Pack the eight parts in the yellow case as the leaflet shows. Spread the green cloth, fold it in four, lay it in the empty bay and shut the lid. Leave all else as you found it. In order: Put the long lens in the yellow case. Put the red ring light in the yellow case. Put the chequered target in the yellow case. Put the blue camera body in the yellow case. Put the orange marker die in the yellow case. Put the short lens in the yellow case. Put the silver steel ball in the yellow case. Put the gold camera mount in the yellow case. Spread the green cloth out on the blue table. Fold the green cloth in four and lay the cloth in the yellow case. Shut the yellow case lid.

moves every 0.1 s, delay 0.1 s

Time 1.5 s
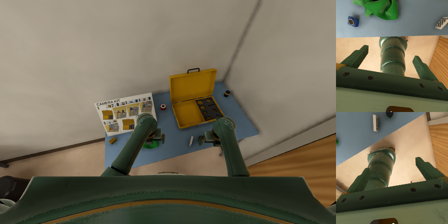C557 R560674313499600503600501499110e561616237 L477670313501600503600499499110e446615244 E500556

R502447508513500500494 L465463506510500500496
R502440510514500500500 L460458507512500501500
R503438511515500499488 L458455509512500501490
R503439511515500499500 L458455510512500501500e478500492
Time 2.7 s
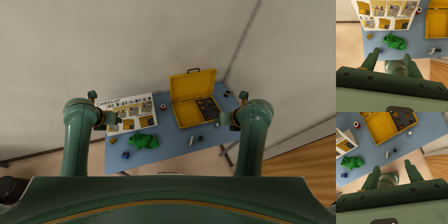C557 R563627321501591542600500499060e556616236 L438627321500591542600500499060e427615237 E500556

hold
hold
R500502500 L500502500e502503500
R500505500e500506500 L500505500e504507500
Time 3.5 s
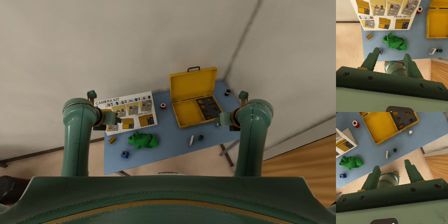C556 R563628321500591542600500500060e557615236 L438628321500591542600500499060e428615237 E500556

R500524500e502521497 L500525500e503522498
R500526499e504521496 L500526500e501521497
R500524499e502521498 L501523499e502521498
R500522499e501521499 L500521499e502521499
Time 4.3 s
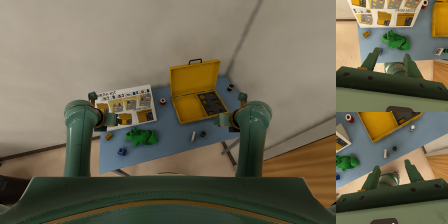C557 R563629320500591542600500500060e558615235 L438629321500591542600500499060e431615236 E500556

R500521500e500521500 L500521500e503522500
R500521500e500521500 L500521500e503522500
R500520500e500521500 L500520500e503521500
R500520499e500521500 L500520499e503521500
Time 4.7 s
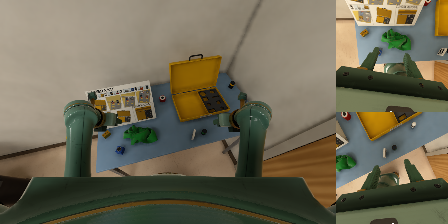C557 R563629320500591542600500500060e558616234 L438629321500591542600500500060e432616235 E500556

R500519499e499521500 L500519499e503521501
R500521500e500521500 L500521500e503521500
R500521500e500521500 L500521500e503521501
R500522500e500521500 L500522500e503522500
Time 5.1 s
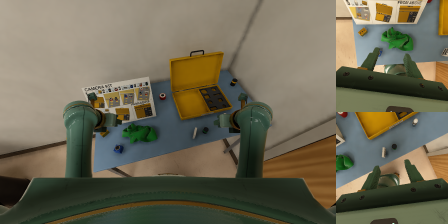C556 R563629320500591542600500500060e558615234 L438629320500591542600500499060e433615235 E500556

R500521500e499521500 L500520500e503522501
R500521500e500521500 L500521500e503521500
R500519500e499521501 L500520500e504521501
R500520500e499521501 L500521499e504522501
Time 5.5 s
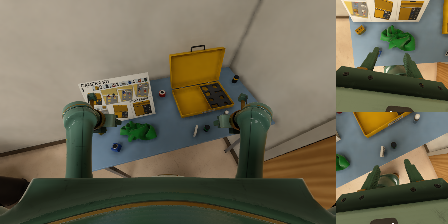C557 R563629319500591542600500500060e558615233 L438629319500591542600500500060e434615234 E500556

R500521500e499522501 L500520499e504522501
R500522500e500522500 L500521500e504522500
R500522499e501521499 L500522500e504522500
R500521499e500521500 L500522500e504521500
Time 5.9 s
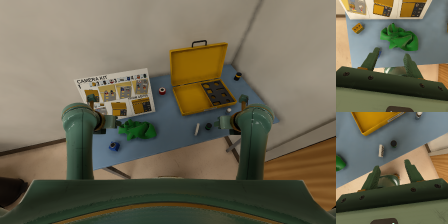C557 R562629317500591542600500500060e558616232 L438629318500591542600500500060e436616233 E500556

R500520500e499521501 L500520500e505521501
R500520500e499521501 L500519500e506521502
R500521500e500521500 L500520500e506521501
R500520500e500521501 L500520499e507521501
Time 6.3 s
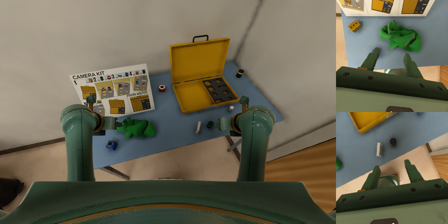C557 R562629316500591542600500500060e557615231 L438629317500591542600500500060e438615231 E500556

R501517500e497521503 L501518499e509521503
R500512500e495520505 L500513500e511520505
R500509500e497513503 L500509500e510513504
Re499506500 Le508506502
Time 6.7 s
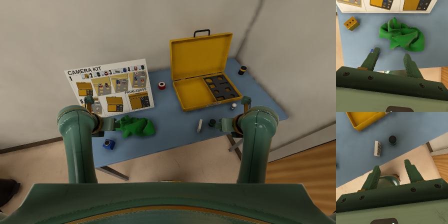C557 R563627314500591542600500500060e556616230 L438627315500591542600500499060e443616231 E500556

hold
hold
hold
hold
hold
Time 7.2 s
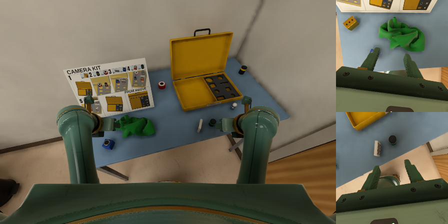C557 R563627314500591542600500500060e556616230 L438627315500591542600500500060e444616231 E500556

Le489500499
hold
hold
hold
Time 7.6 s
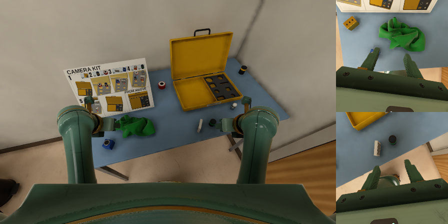C557 R563627314500591542600500500060e556616230 L438627315500591542600500500060e441616231 E500556

L500500500
hold
hold
hold
Re512501499
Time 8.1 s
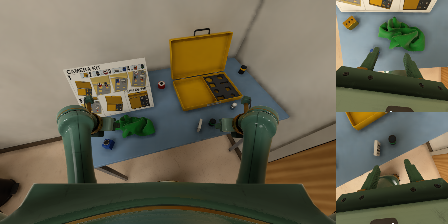C557 R563627314500591542600500500060e556616230 L438627315500591542600500500060e441616231 E500556

hold
hold
hold
hold
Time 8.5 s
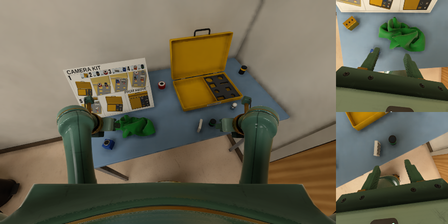C557 R563627314501591542600500500060e559616230 L438627315500591542600500500060e441616231 E500556

B502498500
B505493501
B508487502
B512481503
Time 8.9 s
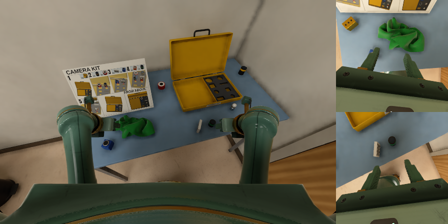C556 R563627314501591542600499500060e559616230 L438627315500591542600500500060e441616231 E500556

B517476504
B521471505
B524466505
B527461506
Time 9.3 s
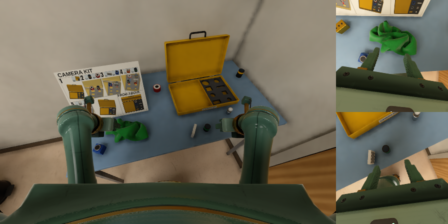C557 R563627314501591542600500500060e559616230 L438627315500591542600500500060e441616231 E500556

B530457506
B532453507
B534451508
R500500500 B535449508
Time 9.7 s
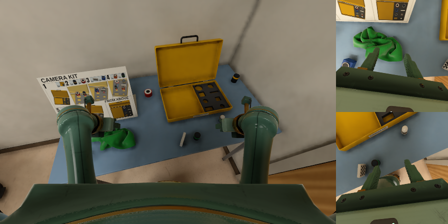C557 R563627314501591542600500500060e556616228 L438627315500591542600500500060e438616229 E500556

B536447508
B537446508
B537446508
B537447508
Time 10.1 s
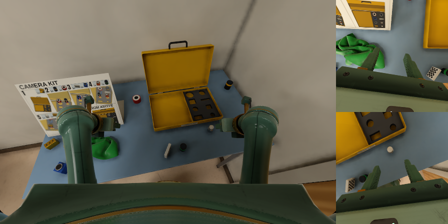C556 R563627314500591542600500500060e556616228 L438627315500591542600500500060e438616229 E500556

B536449508
B534451507
B532453507
B531456507
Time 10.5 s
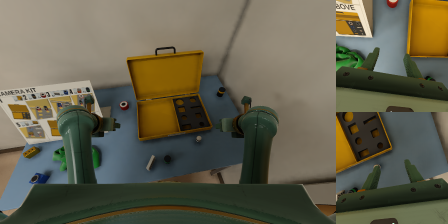C557 R563627314500591542600500500060e559616230 L438627315500591542600500500060e441616230 E500556

B528460506
B524464505
B521469505
B518475504
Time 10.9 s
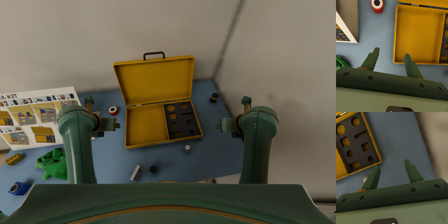C557 R562627314500591542600500500060e559616230 L437627315500591542600500500060e441616230 E500556

B514480503
B510486502
B506492501
hold
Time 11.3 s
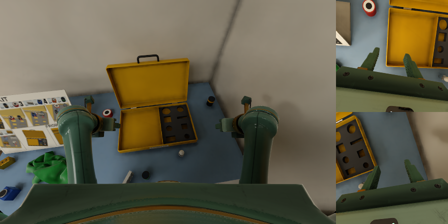C557 R562627314500591542600500500060e558616230 L437627314500591542600500500060e440616230 E500556

hold
hold
hold
hold
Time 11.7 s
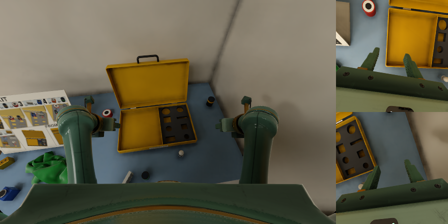C556 R563627314500591542600500500060e559616230 L438627315500591542600500500060e441616231 E500556

R501503511500502500500
R502506523501505500500
R504509536502508500500
R505512545502510499503
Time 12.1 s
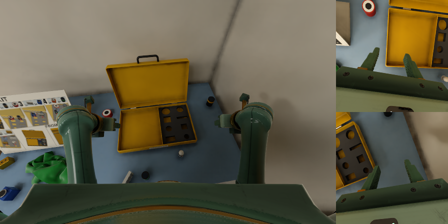C557 R564630323503590543600500493060e560616236 L438627315500591542600500500060e441616231 E500556

R506514551502512499500
R506514554503513499500
R506514555503512499500
R507514555503512499500e508487542
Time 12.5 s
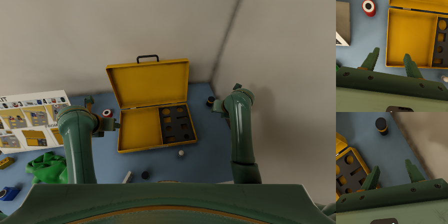C557 R566635342511589543597499477063e561614249 L438627315500591542600500500060e441616231 E500556

R507514555504513500500e507484543
R506514555504513500503e504480544
R505513551503511499500
R505511546503510499500
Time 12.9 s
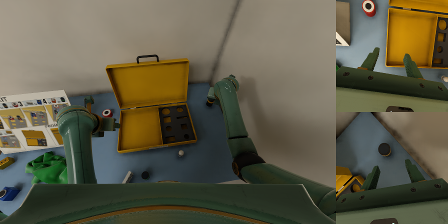C557 R568642366520588543592499460066e563607268 L438627315500591542600500500060e441616231 E500556

R504508536503508500500
R503505525502506500500
R501503513
hold
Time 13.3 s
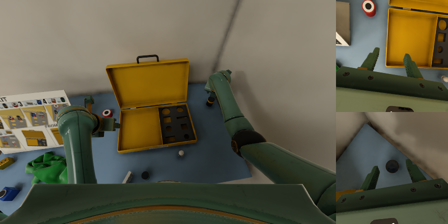C557 R570645379525587543587499450066e563598282 L438627315500591542600500500060e441616230 E500556

hold
R500499500
R500501500
R500511501
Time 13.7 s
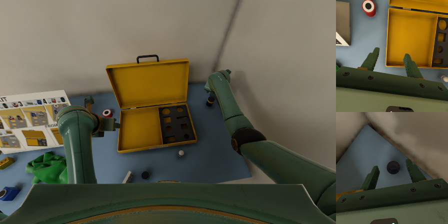C557 R570646380525587543587500450066e563597284 L438627315500591542600500500060e441616231 E500556

R500523501
R500527501501500500500
R500526501
R500524500
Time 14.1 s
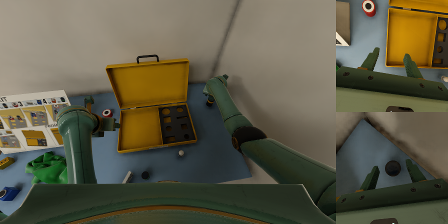C557 R570656380525586544587500450066e563595285 L438627315500591542600500500060e441616231 E500556

R500522499
R499513499
R499504500
hold
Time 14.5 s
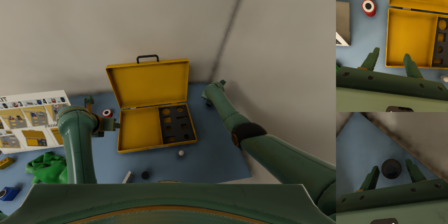C557 R570662380525586544587500450066e562593287 L438627315500591542600500500060e441616231 E500556

R500499500500500500460
R500499500500500500460
R500500499500500500460
R500500499500500500490
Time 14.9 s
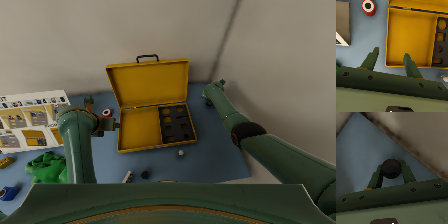C557 R570662380525586544587500450041e562593287 L438627315500591542600500500060e441616231 E500556

R500500499500500500490
R501500500500500500490
hold
hold
R500500499
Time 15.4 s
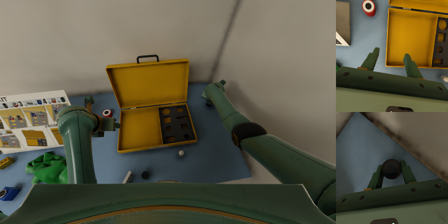C556 R570662380525586544587501450041e562593287 L438627315500591542600500500060e441616231 E500556

hold
hold
R500488500
R498476500499499500500
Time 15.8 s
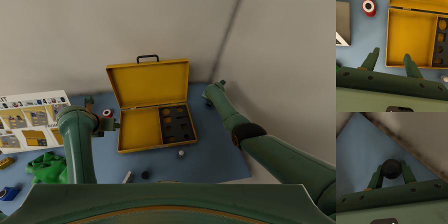C557 R570662380525586544586501450041e562594287 L438627315500591542600500500060e441616231 E500556

R491465499500497500500
R480463495500493500500
R464471491500487500500e493512485
R449483488500481500500
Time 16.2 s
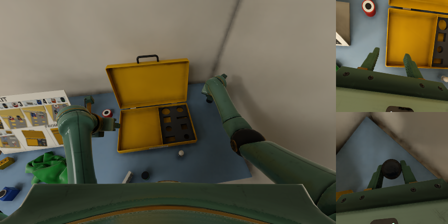C557 R566650379523587545589500454041e561598282 L438627315500591542600500500060e441616231 E500556

R441492486500478500500
R439494485499477500500
R438495485499477500500
R441496485500478501500
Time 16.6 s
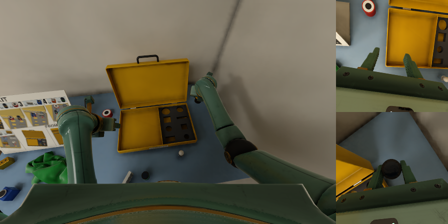C557 R543646373509587549598500483041e556602276 L438627315500591542600500500060e441616230 E500556

R450501487500481501500
R461506489500485501500
R477514493500491500500
R489517497500496500500
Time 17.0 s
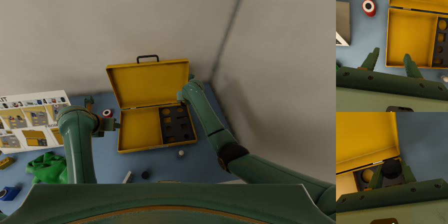C557 R522646368495587549599500510041e551604273 L438627315500591542600500500060e441616231 E500556

R497512499
hold
R500499499
hold
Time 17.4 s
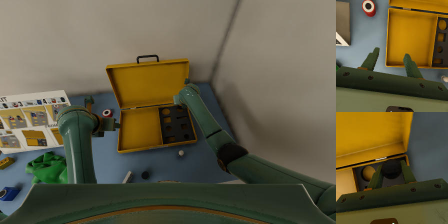C557 R519651367493587549599500514041e551604273 L438627315500591542600500500060e441616230 E500556

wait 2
R499504498
R498509497
R499511497
R500510499
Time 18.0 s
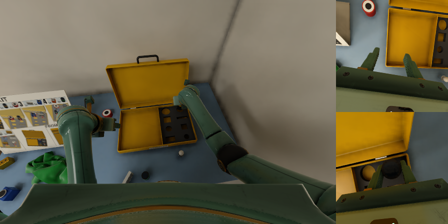C557 R519654367493587549599500514041e551604273 L438627315500591542600500500060e441616230 E500556

R500506500
hold
R500499499
hold
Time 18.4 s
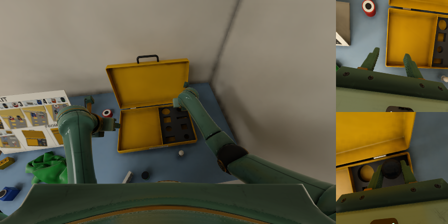C557 R519656367493587549599500514041e551604273 L438627315500591542600500500060e441616230 E500556

hold
R500501500
R500503500
R500504499
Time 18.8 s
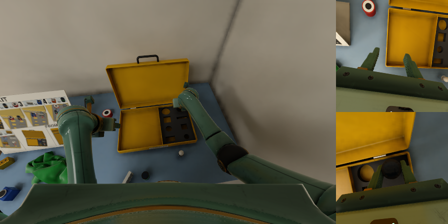C557 R519657367493587549599500514041e551604273 L438627315500591542600500500060e441616230 E500556

R500504499
R500505499
R500505499
R500506498
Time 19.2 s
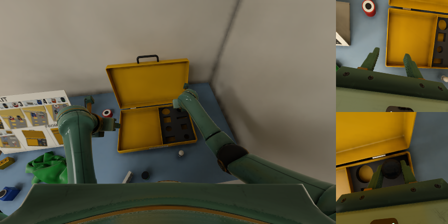C557 R519659367493587549599500514041e551604273 L438627315500591542600500500060e441616231 E500556

R500504498
R500504498
R500504498
R500503499
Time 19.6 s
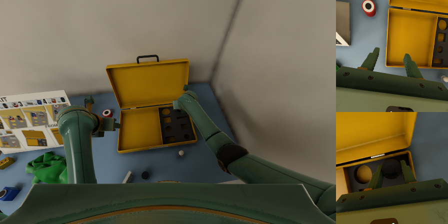C557 R519661367493587550599500514041e551604273 L438627315500591542600500500060e441616230 E500556

hold
hold
hold
R500500500500500500500
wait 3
R500499500
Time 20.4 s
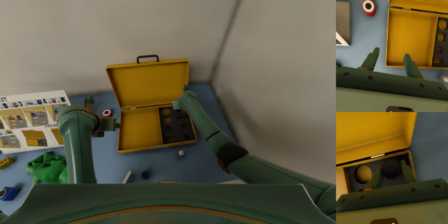C557 R519661367493587550599500514041e551604273 L438627315500591542600500500060e441616230 E500556

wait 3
R500500500500500500510 L494504508500497500500
R500498500500500500509 L486509517499493500505
R500489499 L478514527498490499500
R501479498499500500500 L473518534498488499505
